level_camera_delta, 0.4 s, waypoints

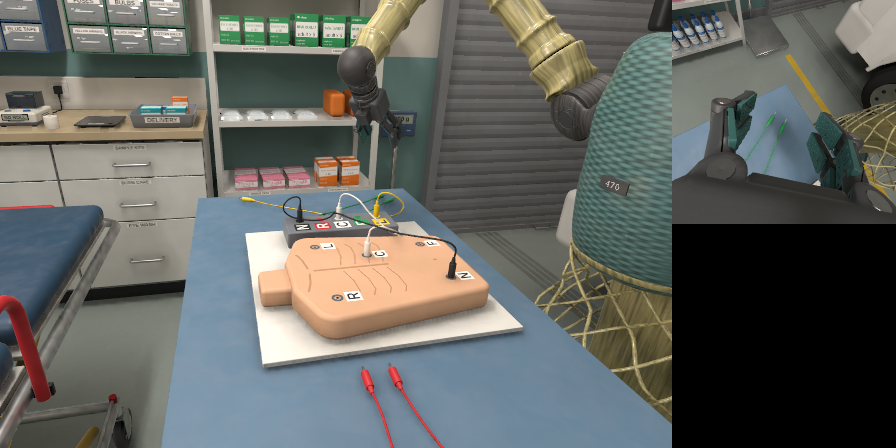R 127 241 1146, 34 77 54, 85 -1 -53, 77. Base. Camera 435, 1 40 92, 100 -3 0

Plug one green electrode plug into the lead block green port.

R508509536519529485509 B500500500
